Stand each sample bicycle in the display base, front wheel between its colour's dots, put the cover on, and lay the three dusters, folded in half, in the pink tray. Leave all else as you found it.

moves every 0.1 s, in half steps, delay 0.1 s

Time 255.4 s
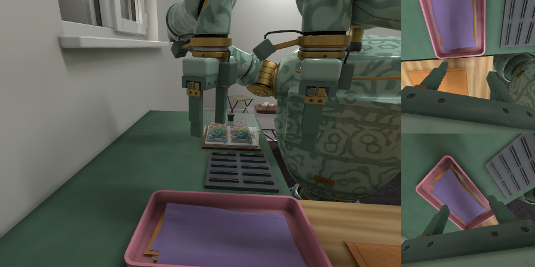C520 R505536357500600500552500586080e488489427 L545536341500600500538500592080e610499319

R501498502
hold
hold
hold
hold
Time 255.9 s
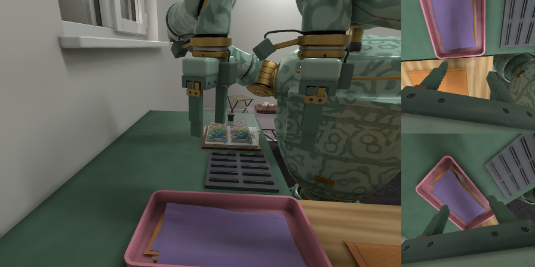C520 R505536357500600500552500586080e488489427 L545536341500600500538500592080e610499319

hold
hold
hold
hold
hold
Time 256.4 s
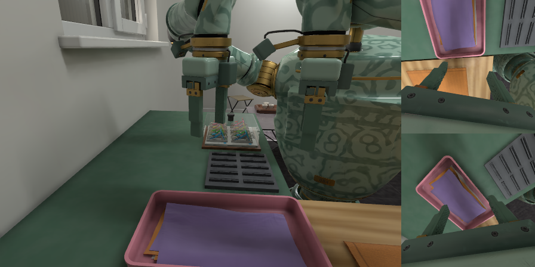C520 R505536357500600500552500586080e488489427 L545536341500600500538500592080e610499319

done
